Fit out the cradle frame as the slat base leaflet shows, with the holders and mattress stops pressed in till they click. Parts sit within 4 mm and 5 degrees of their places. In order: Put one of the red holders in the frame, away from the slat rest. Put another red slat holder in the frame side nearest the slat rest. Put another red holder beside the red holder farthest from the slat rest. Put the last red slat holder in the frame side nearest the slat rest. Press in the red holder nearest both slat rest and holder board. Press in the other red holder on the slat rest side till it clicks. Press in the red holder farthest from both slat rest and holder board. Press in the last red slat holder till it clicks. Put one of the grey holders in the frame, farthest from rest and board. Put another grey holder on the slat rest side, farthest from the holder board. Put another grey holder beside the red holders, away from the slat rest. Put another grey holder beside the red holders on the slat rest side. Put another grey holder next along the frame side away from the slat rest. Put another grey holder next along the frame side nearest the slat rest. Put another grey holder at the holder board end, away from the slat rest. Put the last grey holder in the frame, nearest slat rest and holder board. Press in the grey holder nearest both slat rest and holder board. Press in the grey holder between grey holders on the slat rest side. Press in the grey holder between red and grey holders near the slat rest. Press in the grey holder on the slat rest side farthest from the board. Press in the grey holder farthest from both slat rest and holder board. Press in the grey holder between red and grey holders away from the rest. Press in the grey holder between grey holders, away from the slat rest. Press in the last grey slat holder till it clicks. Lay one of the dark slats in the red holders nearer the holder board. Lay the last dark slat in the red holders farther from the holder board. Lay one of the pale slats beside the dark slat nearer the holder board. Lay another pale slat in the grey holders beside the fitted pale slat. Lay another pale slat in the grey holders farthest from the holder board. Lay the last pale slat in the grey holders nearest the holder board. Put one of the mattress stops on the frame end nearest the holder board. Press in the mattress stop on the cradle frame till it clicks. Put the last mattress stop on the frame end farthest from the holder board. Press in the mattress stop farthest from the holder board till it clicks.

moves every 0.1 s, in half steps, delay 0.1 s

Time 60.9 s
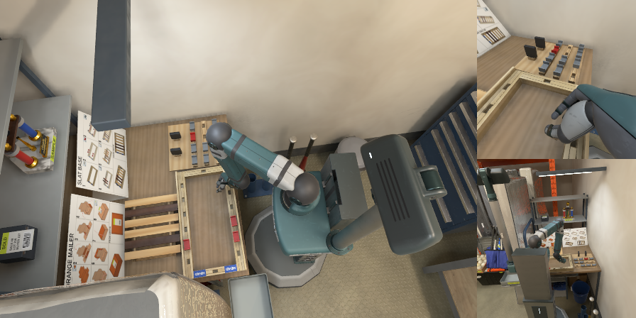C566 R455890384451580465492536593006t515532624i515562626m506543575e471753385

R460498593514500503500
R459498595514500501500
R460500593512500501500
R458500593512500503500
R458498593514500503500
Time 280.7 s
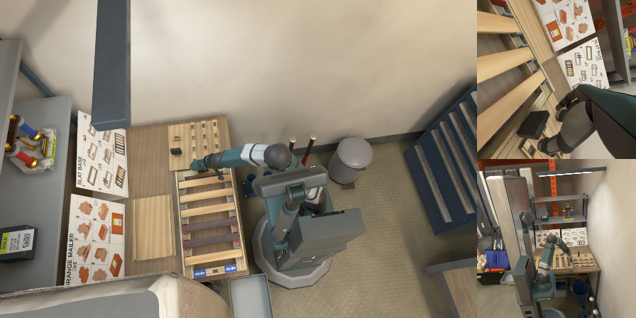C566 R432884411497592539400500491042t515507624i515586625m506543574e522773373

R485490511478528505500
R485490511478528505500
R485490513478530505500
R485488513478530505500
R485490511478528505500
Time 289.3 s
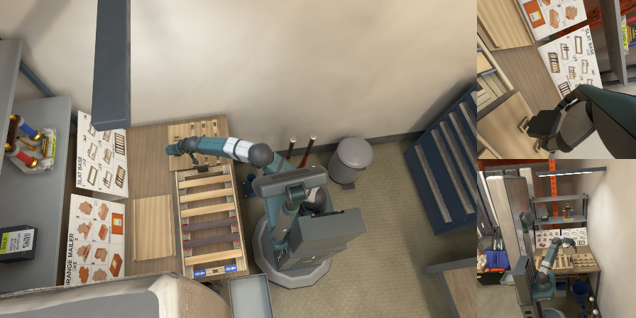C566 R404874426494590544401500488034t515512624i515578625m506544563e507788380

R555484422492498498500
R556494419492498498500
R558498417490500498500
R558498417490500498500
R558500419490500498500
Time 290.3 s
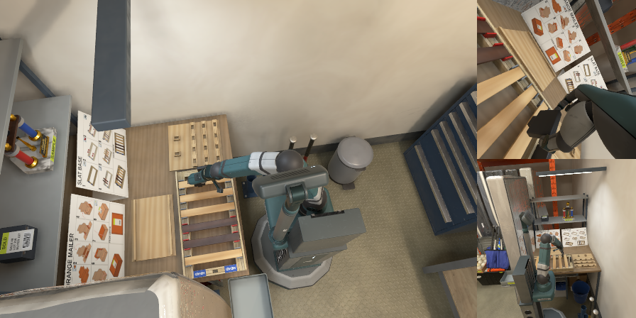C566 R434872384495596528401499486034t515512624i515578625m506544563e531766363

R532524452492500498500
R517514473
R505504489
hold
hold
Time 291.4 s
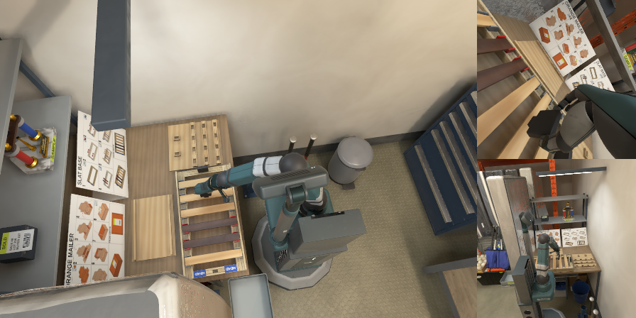C566 R441876373496597524401500485034t515512624i515578625m506544563e535765358

B459500500
B451500500
B445500500
B439500500
B434500500
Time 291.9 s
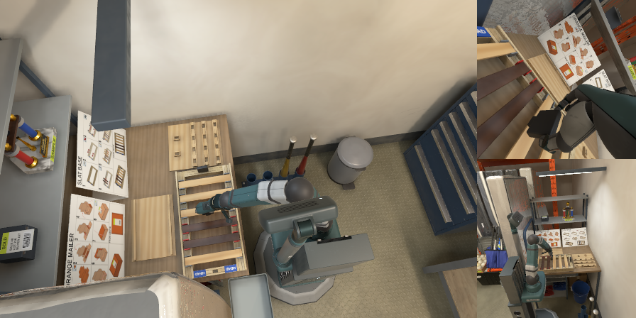C566 R444876348496597524401500485034t515512624i515578625m506544563e538765336

B432500500
B433500499
B434500499
B437500500
B441500500
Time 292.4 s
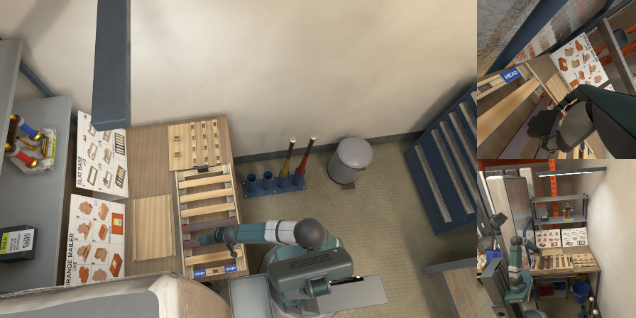C566 R450876312496597524401500485034t515512624i515578625m506544563e544765300

B448500500
B456500500
B466500500
B475500500
B486500500
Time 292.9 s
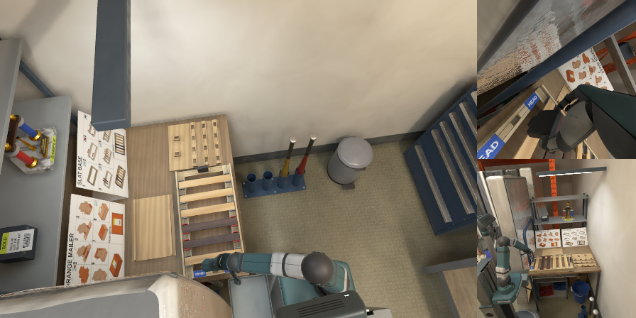C566 R454876288496597524401500485034t515512624i515578625m506544563e548765274

hold
hold
R499520504 B500500500
R500538500
R498542500502498500500
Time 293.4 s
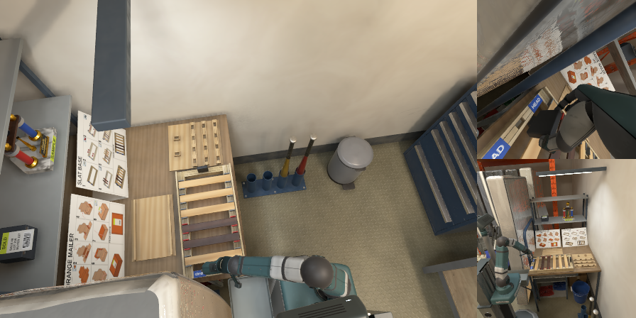C566 R454879286496597524401500486034t515512624i515578625m506544563e547765271

R500534502
R500520500500500500500
R500506500
hold
hold
R501510496500498498500
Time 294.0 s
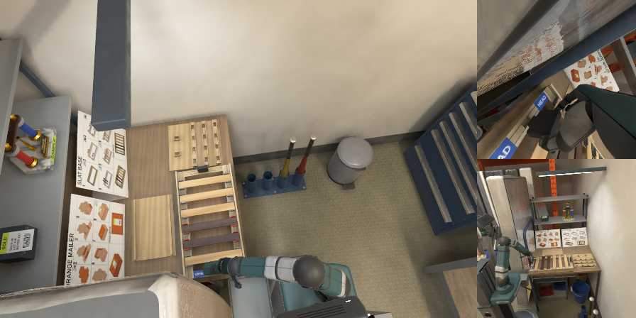C566 R454885286496597524401500485034t515512624i515578625m506544563e542768272

R499520494
R499522496500498498500
R499518496
R501512494
R502508490t501509500m500501500
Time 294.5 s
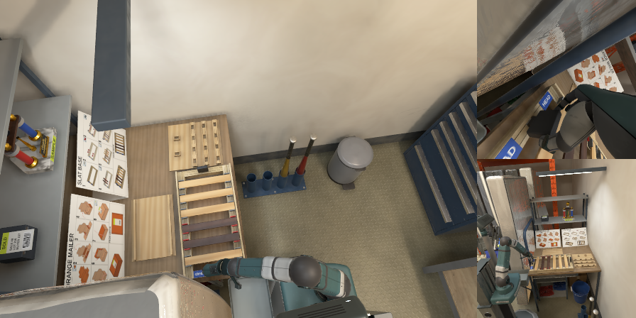C566 R454889285497597525401501484034t515512624i515578625m506544563e539770272

R503506486498500500500
R503506486
R502504490
R501502496500500500500
hold
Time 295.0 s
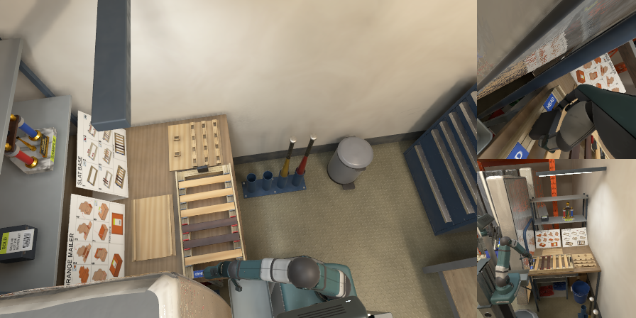C566 R454891283497597523401501483035t516512625i515578625m506545563e538770271

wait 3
R500502498
hold
R500500498
R500500498500500500500
hold
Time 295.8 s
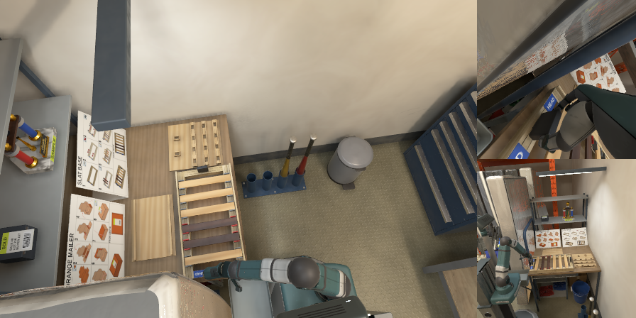C566 R454891283497597523401501483035t515512625i515578625m506545563e538770271

Rt501507499i501492499
Rt500502500i500497500
Rt500499500i500501500
Rt500497500i500503500
Rt500495500i500505500
hold
Rt500499500i500504500m500499503
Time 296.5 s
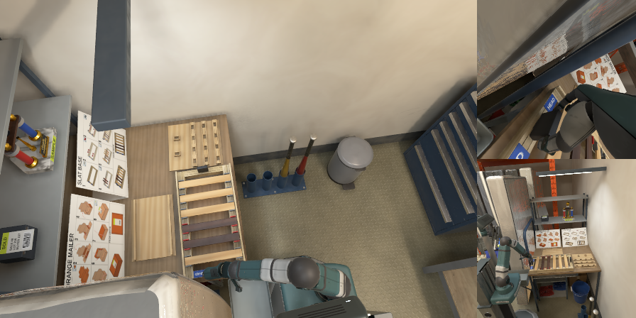C566 R454891282497597523401501483041t515508625i515582626m506545563e538770271

Rt500501500m500498507
R500498500m500498507
R500490500m500499507
R500480500m500500505
R500474500
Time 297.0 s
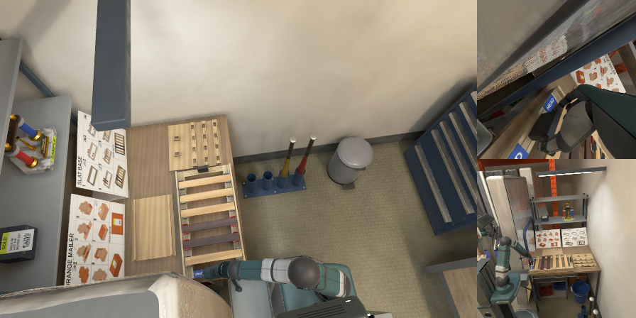C566 R454890282497597523401501483041t515508625i515585625m506543571e538770271

R500470500t500505500i500495500m500501502
R491464502496508507500t500509500
R485462503491516514500t500504500m500500501
R481468504487518520500t500503500i500495500
R483478504487518520500t500503500
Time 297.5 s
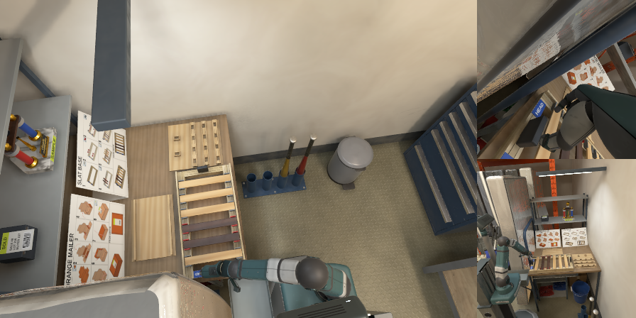C566 R451881282491598519401493490033t515514625i515580625m506544574e544767271

R489488504491512512500
Rt500504499i500494499
Rt501518497i502481496m500500497
Rt500501500i500501500m500500499
R500502500t500497501m500500501
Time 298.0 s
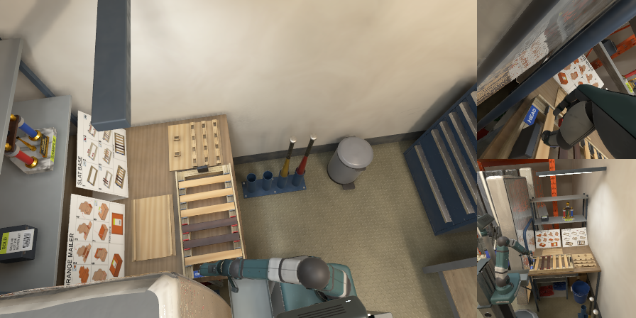C566 R449879283485598515401485498015t516525623i516566624m506543573e545766271

R500514500m500500502
R502528500
R502536500i500501500
R502536500
R502536500
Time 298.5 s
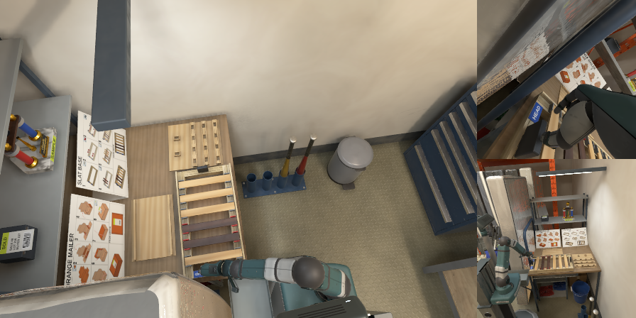C566 R449885283485598515401485498027t515518625i515576625m506543575e541768271

R502540500
R498546501
R498546501t502497501
R498532501t502496501
R496512499t502495502
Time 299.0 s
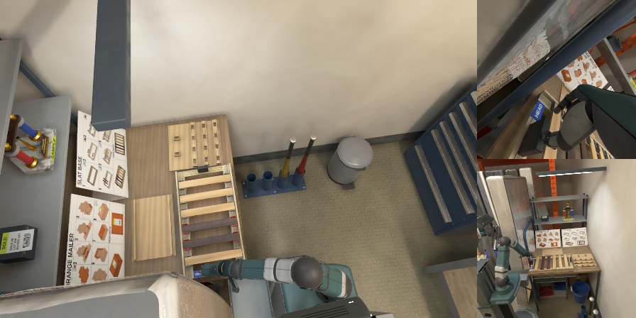C566 R450886283487598515401487498024t515521623i515576625m506543575e539769272

R496490499t501494502
R499474498
R500472498
Rt499501500
hold
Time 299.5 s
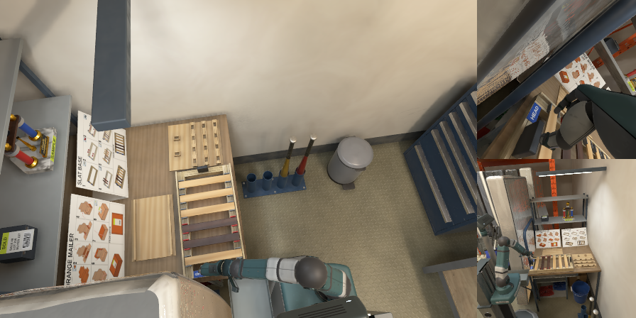C566 R450882283486598515401486498030t516515625i515576625m506543575e543768271

hold
R517480498t500495499i500506500
R536460494t500488499i500513500
R560448491
R576444489t500492500
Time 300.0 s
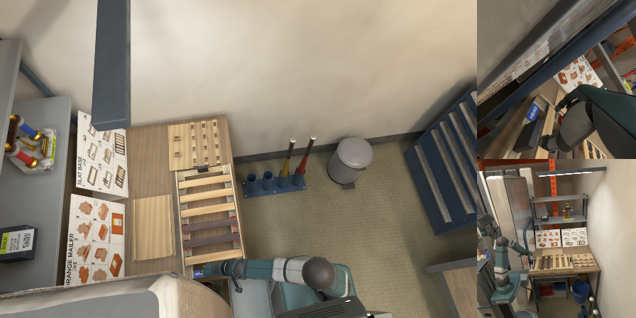C566 R455876282485598515401485498040t515509624i515585625m506543575e548765270

R585442489
R582442490
R565448493
R548454495
R536472496
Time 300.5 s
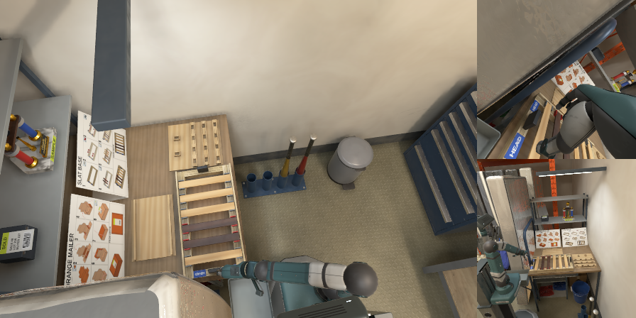C566 R474861280485598515401485498048t515504624i515589625m506543575e577759266

R530492497
R523500497
R523502497
R515500497
R506500499
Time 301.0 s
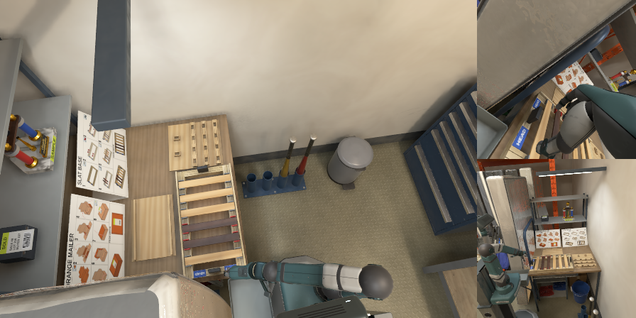C566 R482859279485598515401485498048t515504624i515589625m506543575e588759264

hold
hold
R500500500500500500500
hold
hold
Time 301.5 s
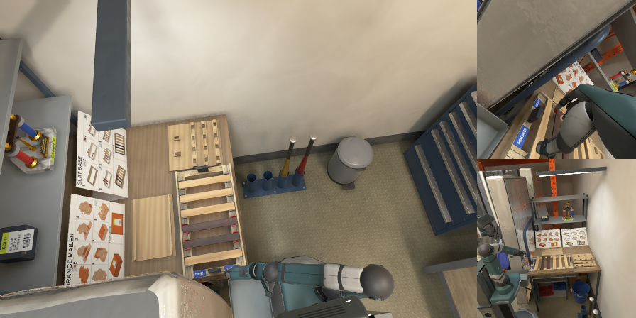C566 R482859279485598515401485498048t515504624i515589625m506543575e588759264

hold
hold
hold
hold
hold
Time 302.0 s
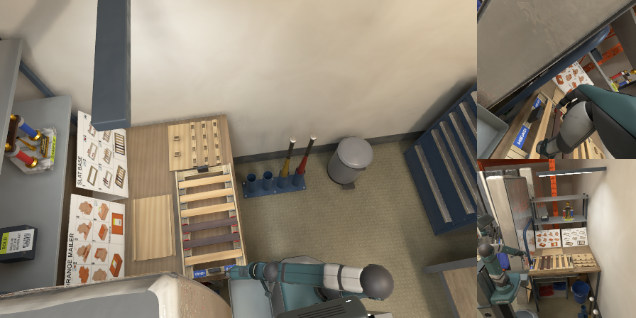C566 R482859278485598515401485498048t515504624i515589625m506543575e588759264

done
